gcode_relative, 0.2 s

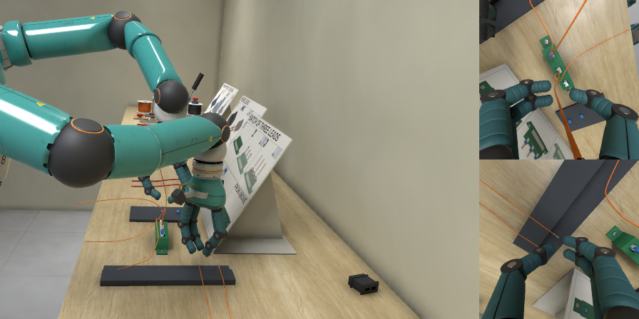R 549 -142 50, 0 -1 -100, -65 76 0, 11, tips 0 -15 145, 12 14 147, -12 14 147. L 482 10 94, 0 -1 -100, -86 50 -1, 23, tips 0 23 131, 12 -18 130, -12 -16 131. Base. Camera 421 -1020 435, 21 95 -22, 98 -19 9

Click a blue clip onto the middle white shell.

T1 G91 G1 X0.0 Y0.0 Z0.0 A0.0 B0.0 C0.0 S11.1
T2 G91 G1 X-0.8 Y34.3 Z-9.8 A-0.3 B0.1 C-17.2 S16.5
T2 M100 (thumb) 0.0 -2.6 -0.2
